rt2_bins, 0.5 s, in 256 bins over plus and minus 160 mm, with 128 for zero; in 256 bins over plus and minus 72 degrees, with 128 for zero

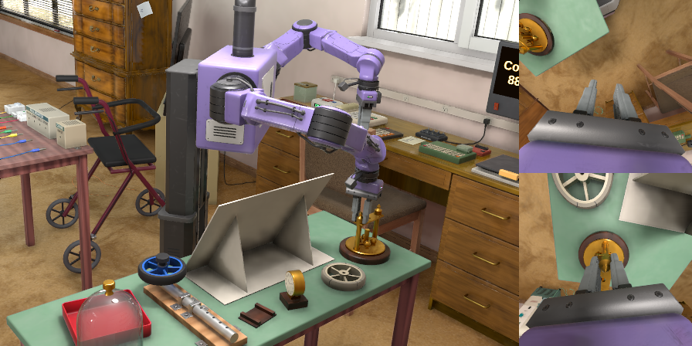R 445 -70 133, -1 -1 -100, -95 30 0, 21. L 422 279 320, 0 1 -100, -23 97 1, 32. Base. Camera 408 -1773 884, -15 92 -35, 98 18 6

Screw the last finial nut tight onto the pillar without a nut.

0 127 128 128 128 128 174 167 128 128 128 128 128 128 167 128 128 128
